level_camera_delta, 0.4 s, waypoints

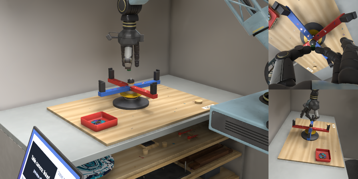R -23 375 1559, -1 100 0, 7 0 100, 10, tips 0 -18 159, 30 96 176, 0 15 160, -30 96 176. Camera 559, 0 29 96, 100 0 0

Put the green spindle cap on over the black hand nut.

R508525498500504500490t500513492i500500500m500481489r500500500
